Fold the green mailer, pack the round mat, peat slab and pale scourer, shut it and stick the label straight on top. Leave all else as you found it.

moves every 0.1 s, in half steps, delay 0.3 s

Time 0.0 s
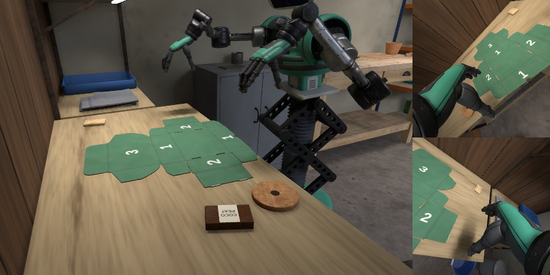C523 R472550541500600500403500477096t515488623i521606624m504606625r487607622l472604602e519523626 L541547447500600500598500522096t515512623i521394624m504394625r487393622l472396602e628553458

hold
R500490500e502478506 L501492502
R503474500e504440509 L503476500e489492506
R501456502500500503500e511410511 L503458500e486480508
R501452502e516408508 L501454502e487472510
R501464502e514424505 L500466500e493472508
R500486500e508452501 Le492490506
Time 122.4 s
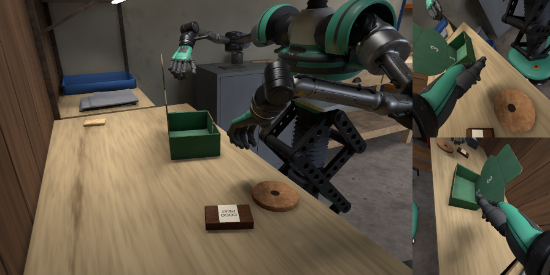C523 R481559529500600500474500403000t564595580i523570600m505572606r487568600l470560586e536528616 L532578396501600497531497405000t564404580i523429600m505428605r488432600l470440586e616541385

hold
hold
hold
hold
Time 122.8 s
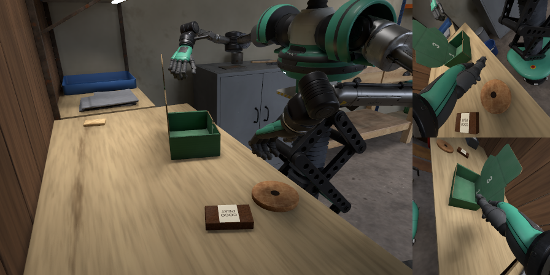C523 R481559529500600500474500403000t564595580i523570600m505572606r487568600l470560586e536528616 L542580386499600500534500406000t564404580i523429600m505428605r488432600l470440586e626534384

hold
Lt511510504i499494505m500497502
Lt519540520i499476513m500485506r500493504l500497503
Lt505575534i499455510m500467508r500472512l500481513
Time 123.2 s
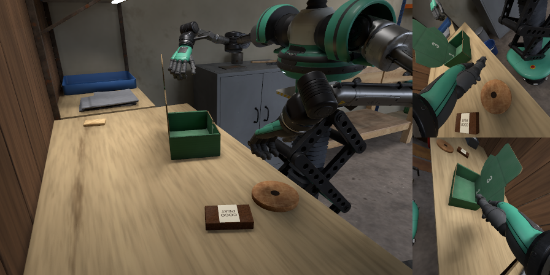C523 R481559529500600500474500403000t564595580i523570600m505572606r487568600l470560586e536528616 L542580386500600500534500406000t564404580i523429600m505428605r488432600l470440586e626534384

Lt468598531i499453501m499457504r500455511l501459514
Lt439591509i499469494m499466498r500451500l500443494
Lt447558495i499486495m499481496r500471495l500459486
Lt470529488i500494497m500487495r500485493l499479485
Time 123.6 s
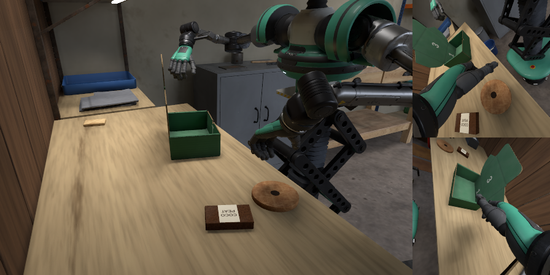C523 R481559529500600500474500403000t564595580i523570600m505572606r487568600l470560586e536528616 L542580386500600500534500406020t581442600i522404614m505411612r488422607l470434592e626534384

Lt487511492m500491497r500492495l500493493
Lt498504496r500494497
Lt498501497
L502506499t498496502i500503503m500503503r500502502l501502503
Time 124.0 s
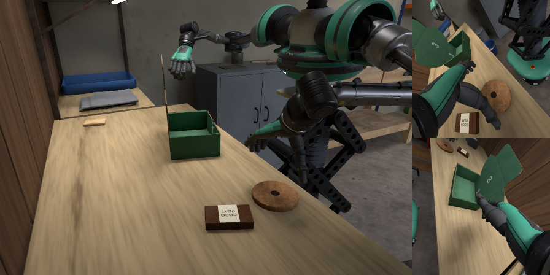C523 R481559529500600500474500403000t564595580i523570600m505572606r487568600l470560586e536528616 L542580386500600500534500406096t521533611i521372608m504375610r487375608l469378587e626534384

L501536494502500499500t497495504i500505504m500505504r500505504l501503504
L501568492i500505504m500506504r500505504l501503504
R500500500 L501576494t500497503i500504504m500505504r500504504l501504504
L500560497t500497502i500504503m500504503r500504504l501504504
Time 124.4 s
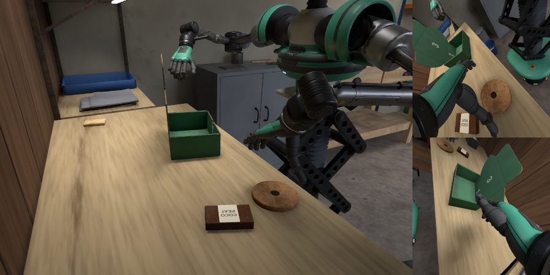C523 R481559529500600500474500403000t564595580i523570600m505572606r487568600l470560586e536528616 L542580386500600500534500406096t516536607i521371607m504370609r487370605l469376584e626534384

L500542500t500497502i500504503
L500530500t500497502
L500522500t500499500
L500516500t500493503i500504502m500503501r500501500
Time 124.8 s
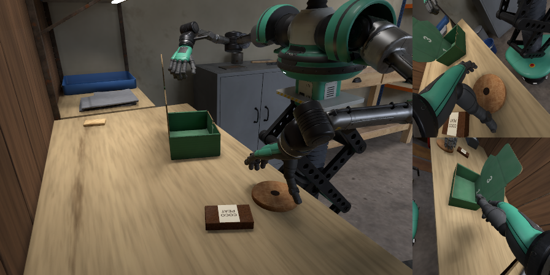C523 R481559529500600500474500403000t564595580i523570600m505572606r487568600l470560586e536528616 L542593385501600500534500406096t515531612i521377613m504377614r487376610l471381590e625540386

Lt500499500i500499500m500499500e502496499
Lt500495503i500502501m500501500
Lt500490505i500506502m500503501
Lt500485507i500509504m500505502
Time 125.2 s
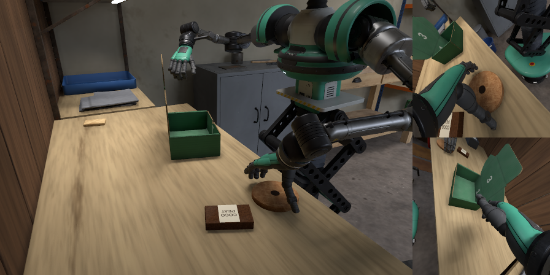C523 R481559529500600500474500403000t564595580i523570600m505572606r487568600l470560586e536528616 L542598385501600500534500406096t515527614i521380615m504379615r488378612l471382591e624542387

Lm500504502
Lt500508497i500498501m500501503r500504504l501503503
Lt500505499i500501503m500506506r500510507l501509507
Lt500510496i500506505m500509507r500512508l500510508
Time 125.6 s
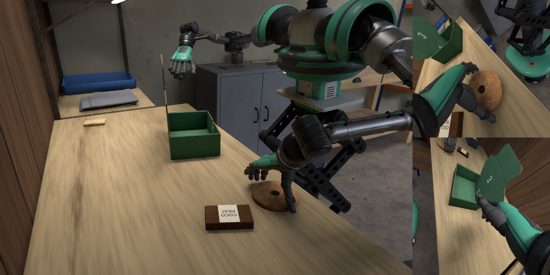C523 R481559529500600500474500403000t564595580i523570600m505572606r487568600l470560586e536528616 L542598385500600500534500406096t515516619i521386617m504382616r488378612l471382591e624541386

Lt500507496i500511506m500512505r500513506l500510508
Li500512504m500513503r500512503l500510507
Lt500493503i500503501m500501500r500504501l500504503
L502502499500500500500t500484506i500504500m500499499
